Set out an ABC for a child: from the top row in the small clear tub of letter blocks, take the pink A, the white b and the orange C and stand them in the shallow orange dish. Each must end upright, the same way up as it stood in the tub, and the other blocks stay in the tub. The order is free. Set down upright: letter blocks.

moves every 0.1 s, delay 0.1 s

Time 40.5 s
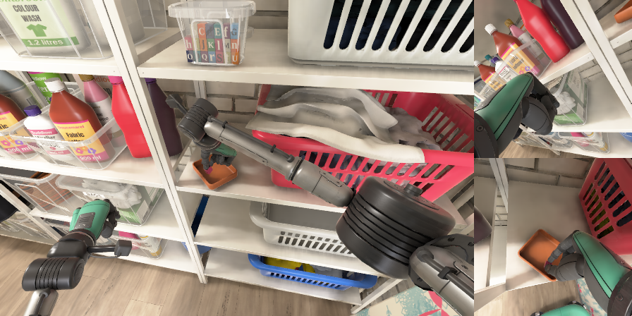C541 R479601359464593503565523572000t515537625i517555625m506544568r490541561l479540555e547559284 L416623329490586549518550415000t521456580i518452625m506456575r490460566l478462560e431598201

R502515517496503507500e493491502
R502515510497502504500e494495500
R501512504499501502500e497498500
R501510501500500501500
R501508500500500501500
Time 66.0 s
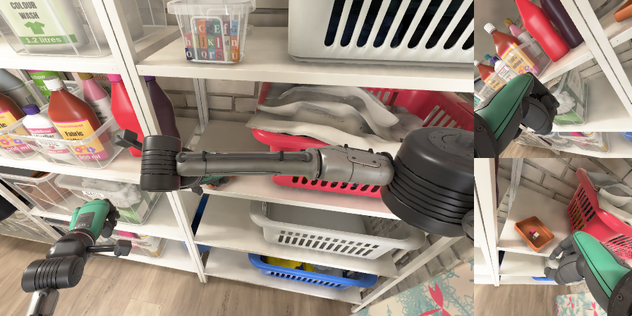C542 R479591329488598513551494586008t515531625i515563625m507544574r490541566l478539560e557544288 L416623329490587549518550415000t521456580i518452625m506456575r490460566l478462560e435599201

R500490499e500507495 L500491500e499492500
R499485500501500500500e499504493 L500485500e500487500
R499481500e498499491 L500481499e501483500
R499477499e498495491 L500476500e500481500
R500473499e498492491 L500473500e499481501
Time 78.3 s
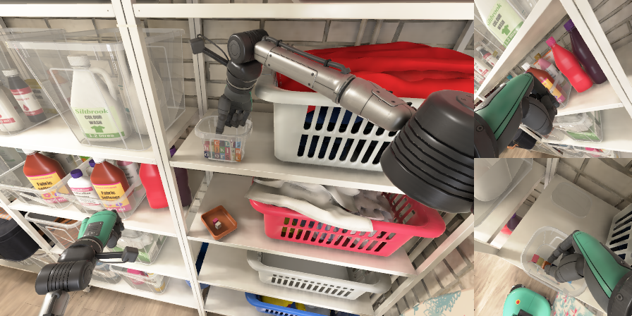C536 R489565368468590470509534594000t516535625i517554626m507544569r491540561l479539556e555528292 L418627341490586549518550415000t521456580i518452625m506456575r490460566l478462560e437605213

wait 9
R500500500e501494499
R499498500501500500500e504493498
R499496500503500500500e508495498
R499495499505500500500
R500494499510500499500
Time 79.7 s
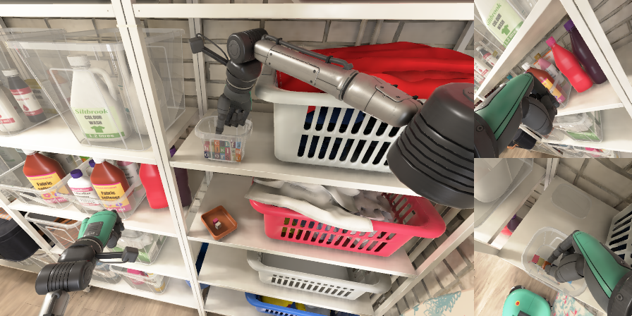C536 R489564367468590472509533594000t515535625i517555626m507544569r491540561l479539556e556526292 L418627341490586549518550415000t521456580i518452625m506456575r490460566l478462560e437605213

R500493499514500498500
R500493499515500497500
R499494498515500497500
R499494498514499497500
R499493499514499497500
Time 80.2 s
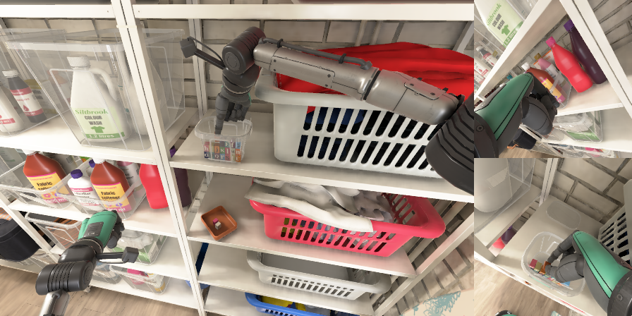C536 R488561368472596495510508599000t515536625i517555626m507544569r491540561l479539556e566524291 L418627341490586549518550415000t521456580i518452625m506456575r490460566l478462560e437605213

R499493499514500497500
R499493498514501496500e507490496
R499493497514502496500e505489496
R499493496513502495500
R499492496513502493500t502507499r499501499l500501499
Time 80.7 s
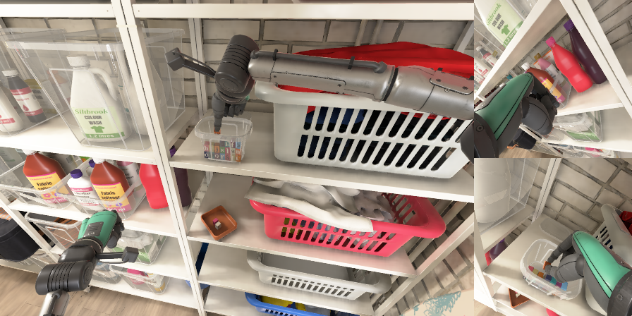C536 R488557368478595521510481598000t515536625i517555626m507544569r491540561l479539556e571519289 L418627341490587549518550415000t521456580i518452625m506456575r490460566l478462560e437605213

R499491496512503493500
R498489493511506492500
R497488489509508492500
R495490480504509493500e484485497
R494494471500510495500e484486497
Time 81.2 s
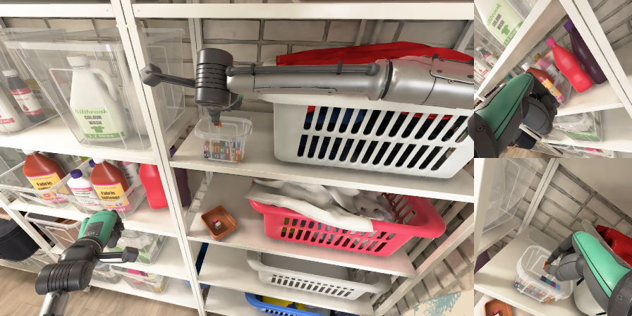C536 R488552365493590543514459590000t515536625i517555626m507544569r490541560l478540555e567514288 L418627341490586549518550415000t521456580i518452625m506456575r490460566l478462560e437605213

R495499463495510498500e487491498
R495505461491509501500e491495499
R490519467489508503500e488507504
R485532476490506504500e486522509
R484545485490505505500e487537512
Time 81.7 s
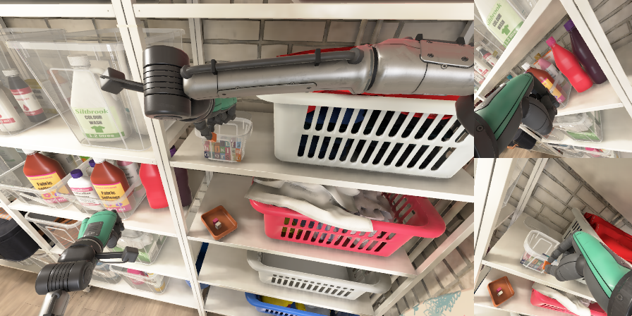C536 R485554347502594534529467590000t515536625i517555626m507544569r490541560l478540555e560511288 L418627341490586549518550415000t521456580i518452625m506456575r490460566l478462560e437605213

R488551491491506506500e491539510
R494551494492507506500e494536507
R500551496492507507500e498543506
R505552497493508508500e505544503
R507549498494509508500e506543500
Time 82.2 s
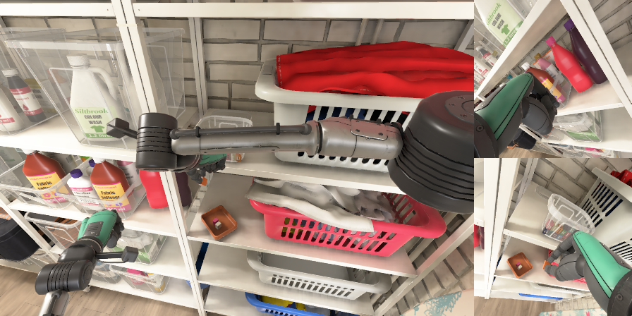C536 R479580341494598519542485590000t515536625i517555626m507544569r490541560l478540555e556532292 L418627341490587549518550415000t521456580i518452625m506456575r490460566l478462560e438605213

R505532498497506505500e504530499
R502511499499502502500e503513499
hold
hold
hold
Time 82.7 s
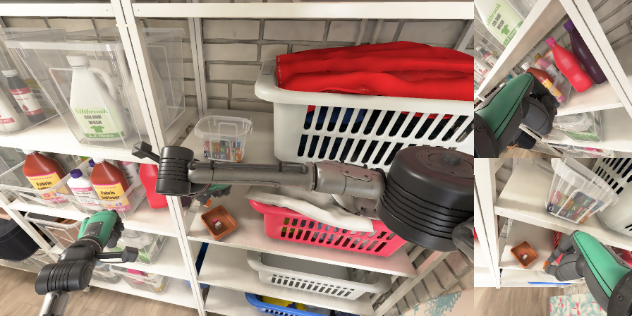C536 R481594341488598514551494586000t515536625i517555626m507544569r490541560l478540555e558544292 L418627341490586549518550415000t521456580i518452625m506456575r490460566l478462560e437605213

hold
R500500500 L501501500
R499504500e500517499 L500505500e500505500
R499511500e500531498 L500510500e499511500
R500517500e500539497 L500516500e499518500
